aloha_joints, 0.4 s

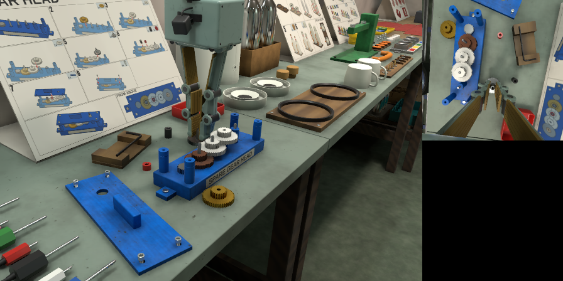R joints -14 65 83 0 32 -77, 896 220 35, 0 0 -100, 100 2 0, 15. Torso joints 233. Base. Camera 464 774 331, 53 -73 -42, -80 -60 4
[-0.249, 1.142, 1.450, -0.001, 0.552, -1.340, 0.08, 0.233, 0.000, 0.000, 0.000]

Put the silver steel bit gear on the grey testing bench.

[-0.249, 1.141, 1.450, -0.001, 0.552, -1.340, 0.16, 0.233, 0.000, 0.000, 0.000]
